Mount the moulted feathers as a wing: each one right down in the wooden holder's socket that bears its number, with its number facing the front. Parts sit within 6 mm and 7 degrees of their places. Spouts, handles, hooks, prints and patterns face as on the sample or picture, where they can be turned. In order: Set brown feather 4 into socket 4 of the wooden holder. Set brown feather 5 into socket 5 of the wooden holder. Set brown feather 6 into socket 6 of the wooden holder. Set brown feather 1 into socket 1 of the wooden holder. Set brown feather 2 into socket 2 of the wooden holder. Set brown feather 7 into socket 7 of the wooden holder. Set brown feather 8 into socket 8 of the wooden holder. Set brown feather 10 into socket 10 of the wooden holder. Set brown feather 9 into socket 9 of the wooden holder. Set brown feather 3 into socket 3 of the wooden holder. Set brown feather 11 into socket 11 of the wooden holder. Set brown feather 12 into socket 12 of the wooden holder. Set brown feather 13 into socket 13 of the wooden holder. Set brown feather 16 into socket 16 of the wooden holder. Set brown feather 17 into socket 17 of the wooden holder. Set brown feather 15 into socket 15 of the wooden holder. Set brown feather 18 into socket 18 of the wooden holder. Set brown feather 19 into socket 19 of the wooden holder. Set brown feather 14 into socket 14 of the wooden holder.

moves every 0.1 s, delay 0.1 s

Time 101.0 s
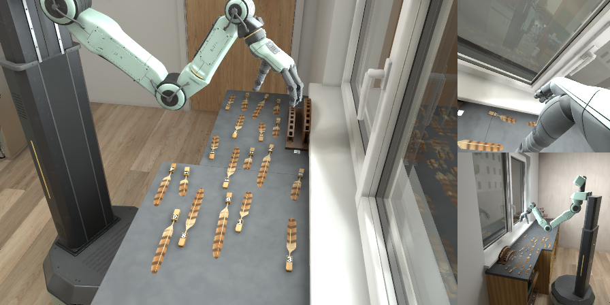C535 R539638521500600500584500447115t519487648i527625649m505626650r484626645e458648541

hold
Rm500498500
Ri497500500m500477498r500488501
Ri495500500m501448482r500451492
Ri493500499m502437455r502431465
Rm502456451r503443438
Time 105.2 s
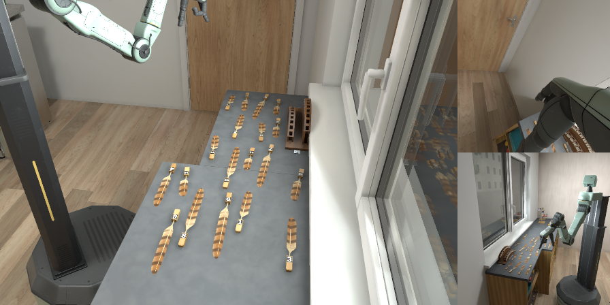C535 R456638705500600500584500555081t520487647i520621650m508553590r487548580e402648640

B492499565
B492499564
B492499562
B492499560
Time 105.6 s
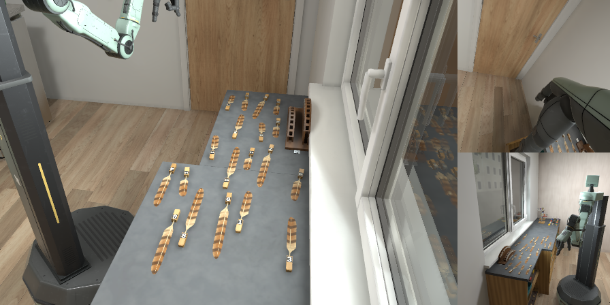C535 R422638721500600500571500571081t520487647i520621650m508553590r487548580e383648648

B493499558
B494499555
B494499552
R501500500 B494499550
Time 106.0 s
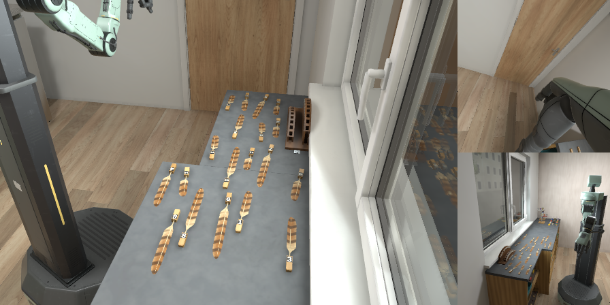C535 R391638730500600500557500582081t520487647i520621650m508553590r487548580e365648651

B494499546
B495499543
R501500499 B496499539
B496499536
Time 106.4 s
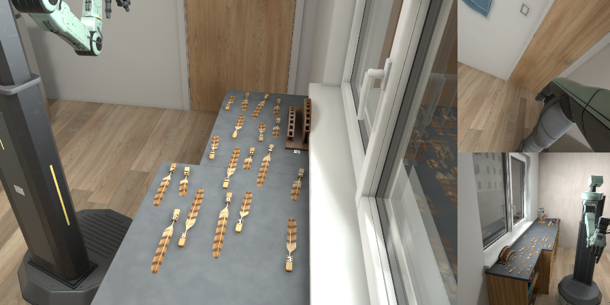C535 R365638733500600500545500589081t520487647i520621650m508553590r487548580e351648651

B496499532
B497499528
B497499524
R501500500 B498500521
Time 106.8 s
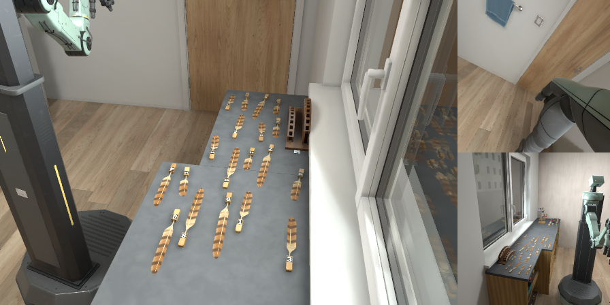C535 R348638733500600500537500593081t520487647i520621650m508553590r487548580e342648650

B498500516
R502500500 B499500512
B499500508
hold
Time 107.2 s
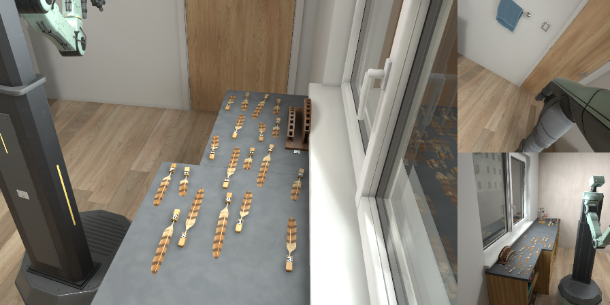C535 R340638733500600500533500595081t520487647i520621650m508553590r487548580e339648650

B502500498
B508499490
B515499481
B521499475
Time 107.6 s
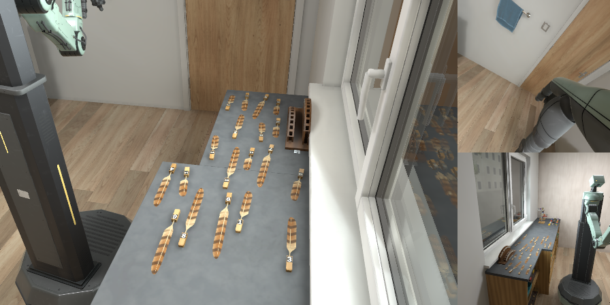C535 R345638734500600500535500594081t520487647i520621650m508553590r487548580e343648653

B526499469
R502500501 B531499462
B535498455
B539498448
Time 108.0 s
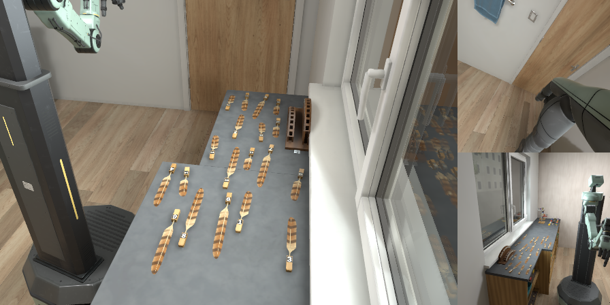C535 R371638744500600500545500589081t520487647i520621650m508553590r487548580e361648664

B542498445
B544498441
B546497438
R501500499 B546497437
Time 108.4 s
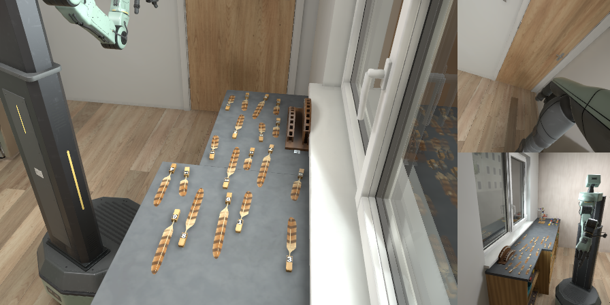C535 R413638753500600500561500579081t520487647i520621650m508553590r487548580e390648675

B545497439
B544498440
B543498443
B540498446
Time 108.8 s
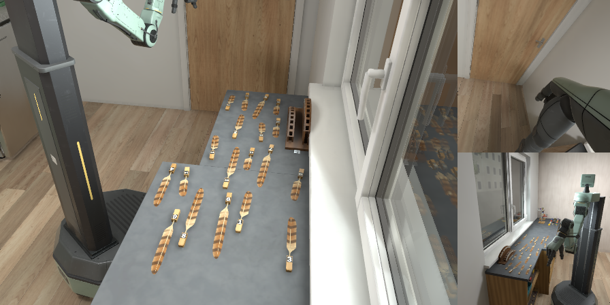C535 R464638752500600500577500564081t520487647i520621650m508553590r487548580e420648681

B535498451
B530499459
R498498499 B526499466
R497498500 B520499473
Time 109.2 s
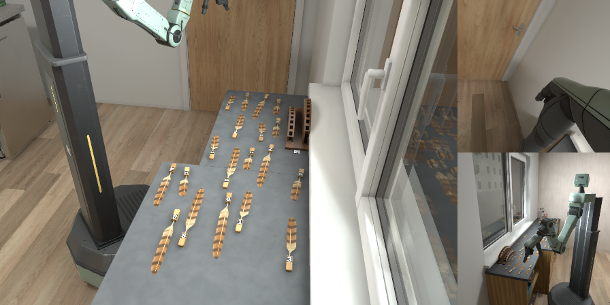C535 R493638747500600500584500554081t520487647i520621650m508553590r487548580e442648682

B514499481
R498500500 B508500489
R497499500
hold
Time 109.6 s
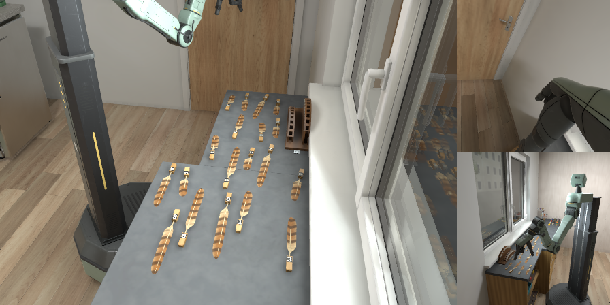C535 R503638745500600500586500550081t520487647i520621650m508553590r487548580e448648682

hold
hold
hold
hold
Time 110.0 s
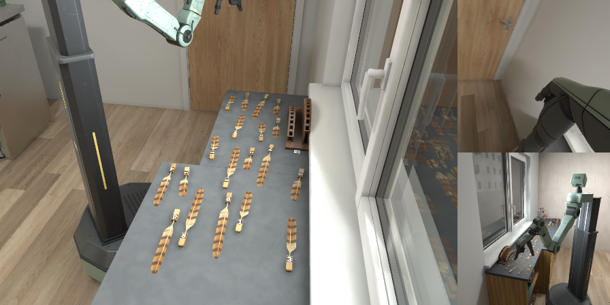C535 R503638744500600500587500550081t520487647i520621650m508553590r487548580e448648682

hold
hold
hold
hold
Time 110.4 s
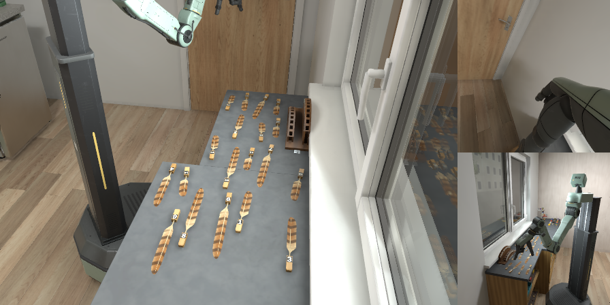C535 R503638744500600500587500550081t520487647i520621650m508553590r487548580e448648682

R500503500e500503500
R500510500e500510500
R500518500e500518500
R500524500e499523499
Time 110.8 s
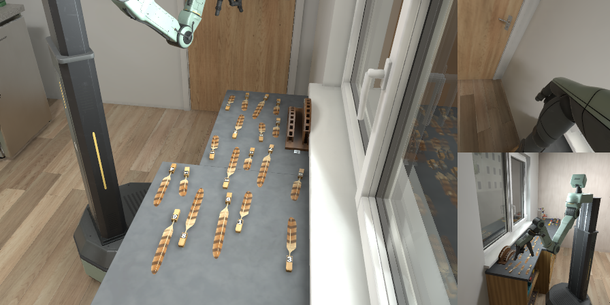C535 R503642744500600500587500550081t520487647i520621650m508553590r487548580e448652682

R500526500e498524498
R500522500e499522499
R500521500e500521500
R500520500e500521500
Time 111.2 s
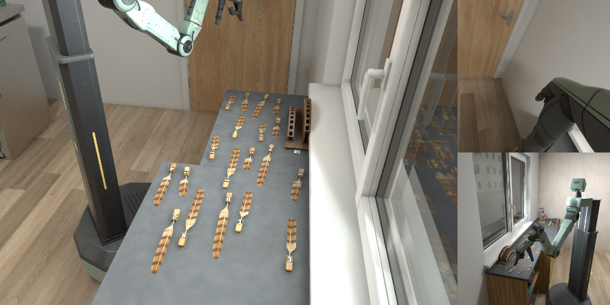C535 R503653744500600500587500550081t520487647i520621650m508553590r487548580e447662681

R500520500e500520500
R500516500e501518501
R500510500e502513503
hold
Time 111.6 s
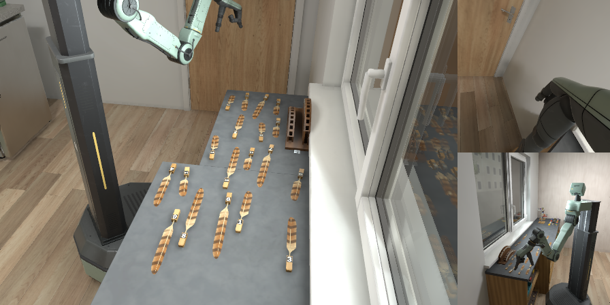C535 R504660744500600500587500550081t520487647i520621650m508553590r487548580e448670682

hold
hold
hold
hold
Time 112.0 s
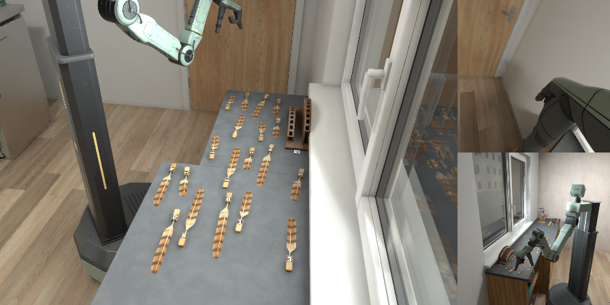C535 R503660744500600500587500550081t520487647i520621650m508553590r487548580e448670682

R505501495t500503501i500498500
R511502489t500506501i500494500
R520505479t500509501i500492500
R528508468500501500500t500510500i500493499
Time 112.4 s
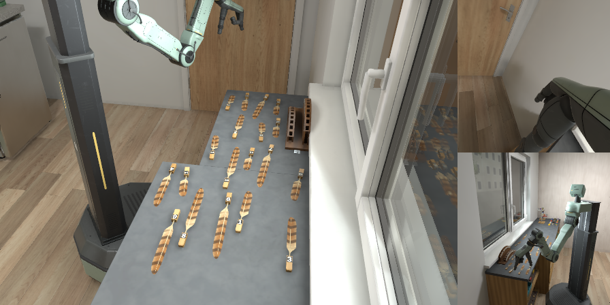C535 R510662737500600500587500550068t520495649i520612650m508553590r487548580e451671679

R533511456500503500500t500510500i500493499
R534513448500504500500t500510500i500492500
R531515442500504500500t500510500i500490500
R526515440500505500500t500511500i500489500
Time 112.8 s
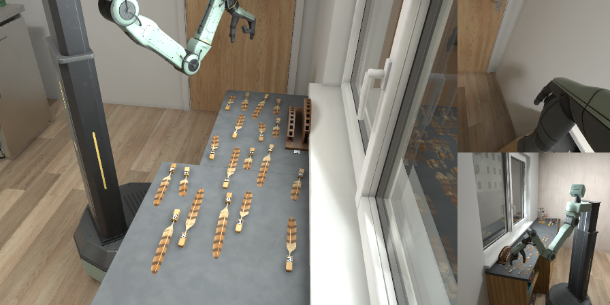C535 R524668714500600500590500545049t520508649i520601650m508553590r487548580e457677665

R521516438500506500500t500511500i500489500
R516516437500507500500t500510500i500490500
R510515436499507500500t500510500i500490500
R506515435499507500500t500510500i500489500
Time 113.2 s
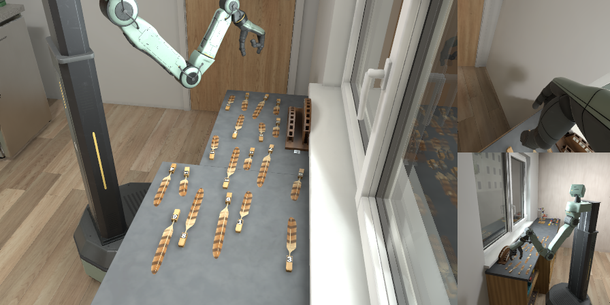C535 R530674689500600501593500536032t520520649i520589650m508552589r487548580e457684649

R502515434499507500500t500510500i500495500
R497515434499507500500t500504500
R493515435499507500500t500506499i501490498m500500499r500500498
R490515436499508501500t499500500i500498500m500500501r500500499
